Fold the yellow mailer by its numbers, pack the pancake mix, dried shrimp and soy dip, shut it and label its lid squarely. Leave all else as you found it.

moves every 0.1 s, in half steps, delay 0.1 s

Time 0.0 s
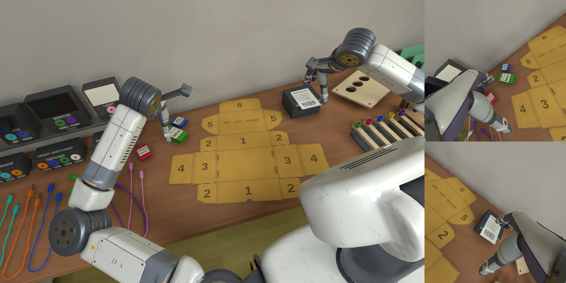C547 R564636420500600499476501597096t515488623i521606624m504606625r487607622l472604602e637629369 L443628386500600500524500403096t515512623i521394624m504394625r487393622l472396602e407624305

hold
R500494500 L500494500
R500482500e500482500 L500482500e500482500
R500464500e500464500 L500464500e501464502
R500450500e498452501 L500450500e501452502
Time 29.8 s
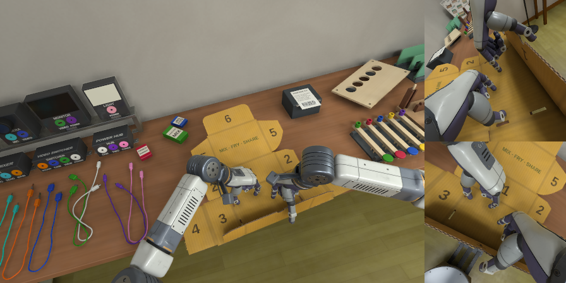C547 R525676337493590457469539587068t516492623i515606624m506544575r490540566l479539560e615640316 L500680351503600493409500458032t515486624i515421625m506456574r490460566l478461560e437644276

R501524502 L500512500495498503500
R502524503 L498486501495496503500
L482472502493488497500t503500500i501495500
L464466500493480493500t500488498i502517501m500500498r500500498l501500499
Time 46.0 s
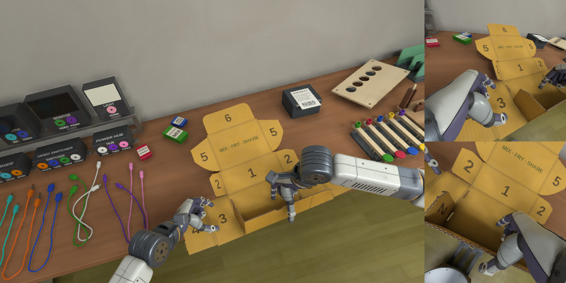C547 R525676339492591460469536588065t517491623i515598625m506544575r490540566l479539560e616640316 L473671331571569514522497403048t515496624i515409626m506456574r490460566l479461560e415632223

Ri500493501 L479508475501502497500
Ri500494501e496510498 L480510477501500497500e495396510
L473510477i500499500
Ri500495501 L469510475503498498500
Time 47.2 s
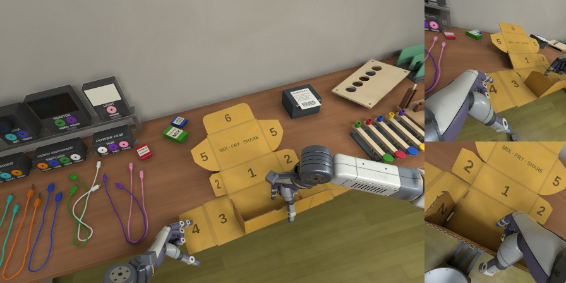C547 R525676339492591460469536588065t517491623i515598626m506544575r490540566l479539560e616640316 L458676315574565516523499403072t515512623i515394624m506456574r490460566l479461560e414605214

L471512471502502496500
L462514460502500496500
L456516455502500496500
Ri499497500 L469514468
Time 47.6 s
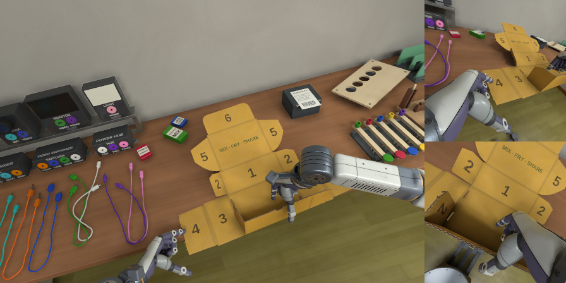C547 R525676339492591460469536588065t517491623i515599626m506544575r490540566l479539560e616640316 L452678308576563517522500403072t515512623i515394624m506456574r490460566l479461560e415609206

L488510489501500497500
L503532501
L506560506
Ri500496501 L515562509
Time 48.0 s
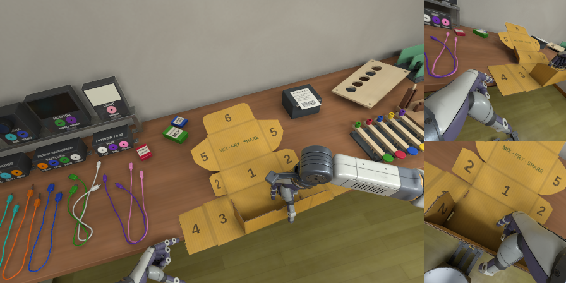C547 R525676338492591460469536588065t517491623i515599625m506544575r490540566l479539560e616640316 L448681304577561518523500403072t515512623i515394624m506456574r490460566l479461560e416613201

Ri500495501 L525538512
L532518512
Ri500494501 L533512514
L524492511
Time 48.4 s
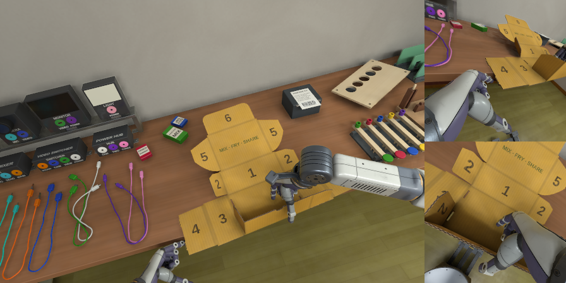C547 R525676339492591460469536588065t517491623i515599625m506544575r490540566l479539560e616640316 L453690306577561518522500403072t515512623i515394624m506456574r490460566l479461560e416619204

Ri500493502 L510464505
Ri500493502 L508442495500502500500
L515434486500506500500
L521426499500510500500
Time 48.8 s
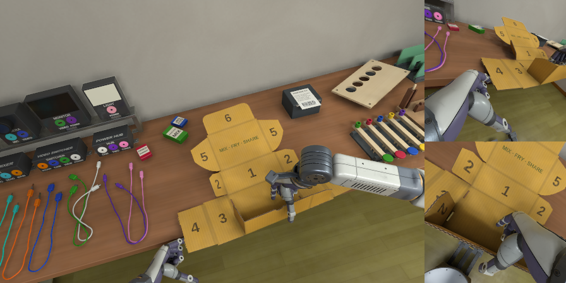C547 R525676339492591460469536588065t517491623i515598626m506544575r490540566l479539560e616640316 L457682306577561517522500402072t515512623i515394623m506456574r490460566l479461560e417616201

L522420526500510500500
L523422561500508500500
L527428585
Ri500494501 L530442600506504501500
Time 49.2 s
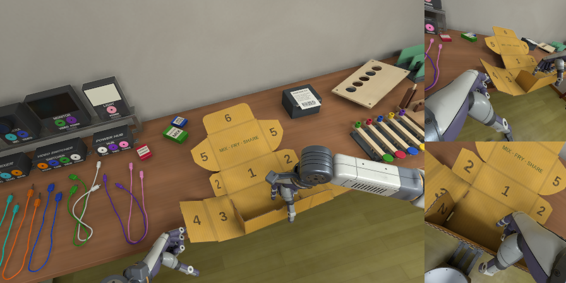C547 R525676339492591460469536588065t517491623i515599626m506544575r490540566l479539560e616640316 L461668310578562513516500401071t515512623i515395624m506456574r490460566l479461560e416613203

L533458605513504501500
L526478581513504501500
L514492539
Ri500495501
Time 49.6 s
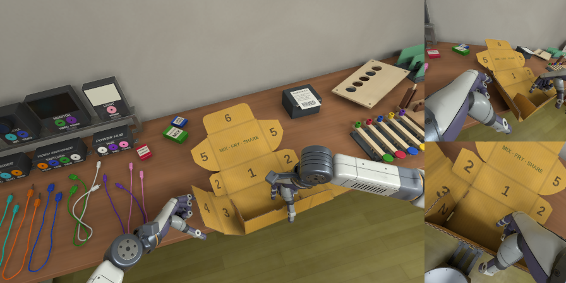C547 R525676339492591460469536588064t517491623i515598626m506544575r490540566l479539560e616640316 L467659329578562514513507401071t515512623i515395624m506456574r490460566l479461560e413614221

Li501499499
Li501499499
hold
Li502501501
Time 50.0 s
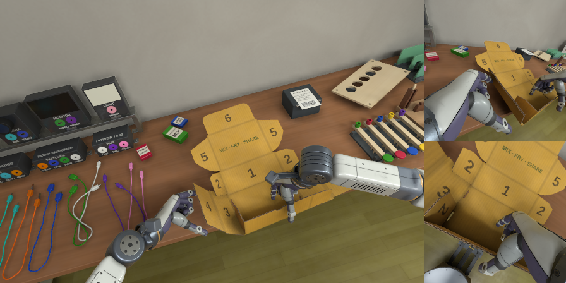C547 R525676339492591460469536588065t517491623i515598626m506544575r490540566l479539560e616640316 L467659329577561515513507401071t515512623i515395623m506456574r490460566l479461560e413614221

Li502503501
Li501505502
Li501506502
Li501506502
Li501505501
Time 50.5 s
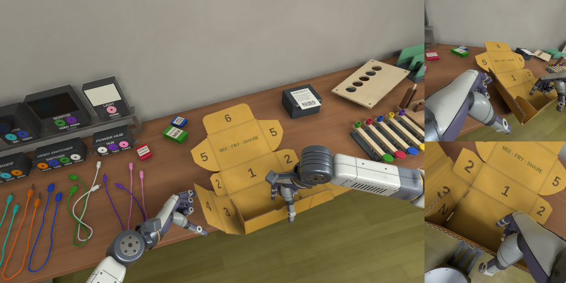C547 R525676339492591460469536588065t517491623i515598626m506544575r490540566l479539560e616640316 L467659329577561515514507401069t515512623i516399625m506456574r490460566l479461560e413614221

Li501504501
Li500503501
hold
hold
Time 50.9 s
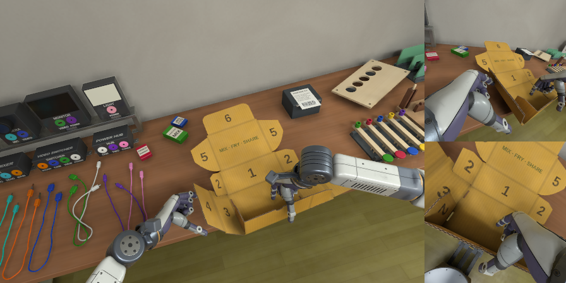C547 R525676339492591460469536588065t517491623i515598626m506544575r490540566l479539560e616640316 L467659329577561515514507401067t515512623i516403626m506456574r490460566l479461560e413614221

Ri500494501
hold
Li501500500
hold
Li501499500
Li500499500
Ri500493501
Li500499499
Li500498499
